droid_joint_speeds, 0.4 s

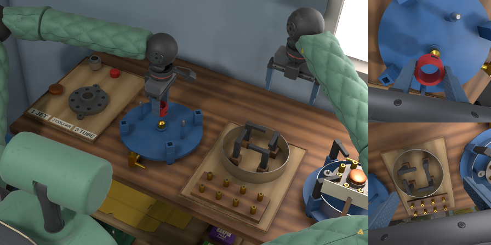R joints 131 52 -101 101 -61 106 -129, 678 -299 257, 0 0 -100, 0 -100 0, 110. L joints 119 37 -95 117 116 -91 -7, 601 49 105, 0 0 -100, -100 -6 0, 45. Torso joints 328. Camera -453 -546 1188, 65 32 -69, 47 -88 4

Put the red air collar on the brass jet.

[0.00, 0.00, 0.00, 0.00, 0.00, 0.00, 0.00, 0.00, -0.06, -0.03, -0.06, 0.09, -0.10, 0.11, 0.14, 0.68, 0.001]
